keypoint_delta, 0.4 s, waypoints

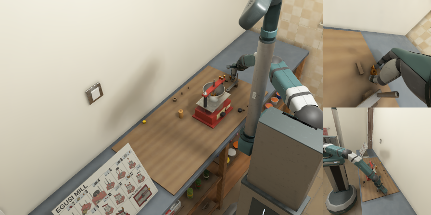R 344 1350 1570, -20 98 -5, 10 7 99, 16, tips 15 25 124, 15 68 125, 6 43 75. Base. Camera 1378, -6 71 70, 100 8 0

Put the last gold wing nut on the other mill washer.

R500501500501501507500500493t500505500i500496500m500500500 B500500500
